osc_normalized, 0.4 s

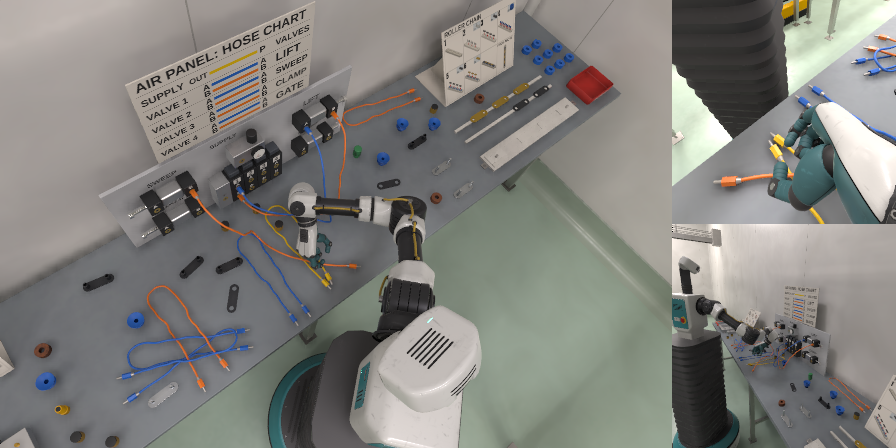R 200 -408 947, -61 0 -79, 18 97 -14, 11, tips 18 29 107, 17 65 108, 6 44 74, -10 40 66, -21 39 60. Base. Camera 212 130 2301, -1 -44 -90, -97 -21 11

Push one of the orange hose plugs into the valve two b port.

[-0.231, -0.065, -0.187, 0.151, -0.211, 0.408, 0.77, 0.000, 0.000, 0.000, 0.000, 0.000, 0.000, 0.000, 0.000, 0.000, 0.000, 0.000, 0.000, 0.000, 0.000, 0.000, 0.000, 0.000, 0.000]
